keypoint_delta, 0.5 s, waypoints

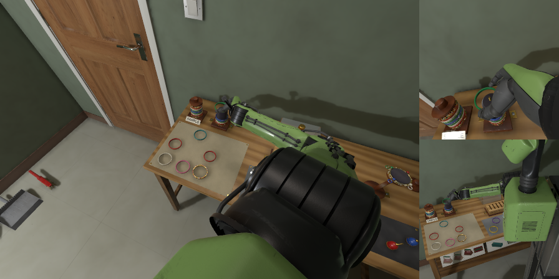R 63 606 645, -57 68 47, 63 0 77, 42, tips 16 7 125, 15 84 126, 7 44 68, -10 41 61. Base. Head -46 54. Camera 735, 0 80 59, 100 0 0

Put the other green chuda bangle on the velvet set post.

R507500502511500514492500490t500503500i500497500m500500501r500501499 B500500500 E500500
